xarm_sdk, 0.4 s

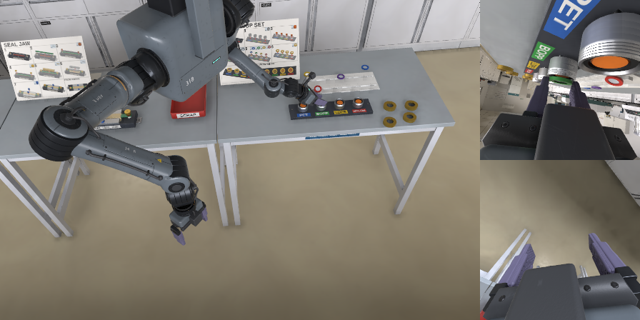R 322 -382 234, 0 0 -100, 0 -100 0, 94. L 272 541 63, 43 66 -62, -85 52 -3, 37. Base. Camera 851 -708 1265, -43 47 -77, 79 61 -6
right.set_servo_cartesian([322.3, -381.8, 234.0, -180.0, 0.0, 0.0])
right.set_gripper_position(850)
left.set_servo_cartesian([272.0, 540.9, 63.0, -176.9, 51.7, -119.1])
left.set_gripper_position(335)
base.move(0.0, 0.0, 0.0)

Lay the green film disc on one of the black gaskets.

left.set_servo_cartesian([272.8, 540.4, 63.0, -176.9, 51.7, -119.2])
left.set_gripper_position(453)
base.move(0.1, 0.1, 0.0)
